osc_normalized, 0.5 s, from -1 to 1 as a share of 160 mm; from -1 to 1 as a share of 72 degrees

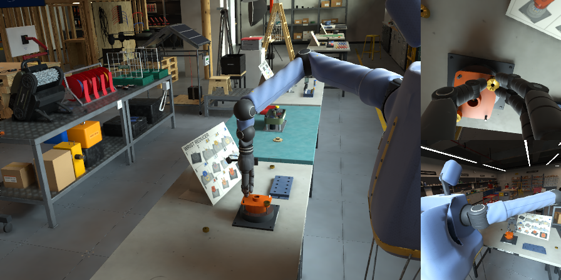R 638 -321 103, 0 0 -100, 13 -99 0, 14, tips 0 -18 176, 15 18 177, -15 18 177. Base. Camera 282 1134 871, 31 -89 -33, -95 -31 -5

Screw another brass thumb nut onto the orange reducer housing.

[0.025, -0.003, -0.001, -0.001, 0.002, -0.711, 1.00, 0.000, 0.000, 0.000, 0.000, 0.000, 0.000, 0.000, 0.000, 0.000, 0.000, 0.000, 0.000]
